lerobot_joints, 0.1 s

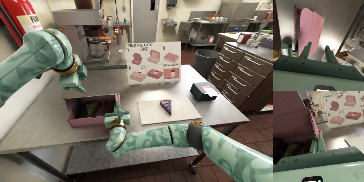R joints 60 4 -98 87 -3 -103 -49, 542 63 986, 100 8 -2, 8 -100 2, 2. L joints 80 38 -56 112 109 -136 24, 527 192 1136, 48 4 -88, 87 6 48, 46. Torso joints 362. Base. Head -5 40. Camera 141 -6 1409, 76 -6 -64, -8 -100 0
{"right_j1.pos": 60.4, "right_j2.pos": 3.7, "right_j3.pos": -98.0, "right_j4.pos": 87.4, "right_j5.pos": -3.3, "right_j6.pos": -102.6, "right_j7.pos": -48.9, "right_grip.pos": 2, "left_j1.pos": 80.3, "left_j2.pos": 37.7, "left_j3.pos": -55.8, "left_j4.pos": 112.0, "left_j5.pos": 109.3, "left_j6.pos": -136.2, "left_j7.pos": 24.1, "left_grip.pos": 42, "t1.pos": 362.5, "forward.pos": 0.0, "left.pos": 0.0, "turn_left.pos": 0.0, "pan.pos": -4.5, "tilt.pos": 40.1}

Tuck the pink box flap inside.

{"right_j1.pos": 60.3, "right_j2.pos": 3.6, "right_j3.pos": -97.4, "right_j4.pos": 87.2, "right_j5.pos": -1.8, "right_j6.pos": -102.4, "right_j7.pos": -49.5, "right_grip.pos": 0, "left_j1.pos": 79.1, "left_j2.pos": 38.7, "left_j3.pos": -56.2, "left_j4.pos": 114.9, "left_j5.pos": 109.3, "left_j6.pos": -136.3, "left_j7.pos": 26.1, "left_grip.pos": 43, "t1.pos": 362.4, "forward.pos": 0.0, "left.pos": 0.2, "turn_left.pos": 0.0, "pan.pos": -4.5, "tilt.pos": 40.1}
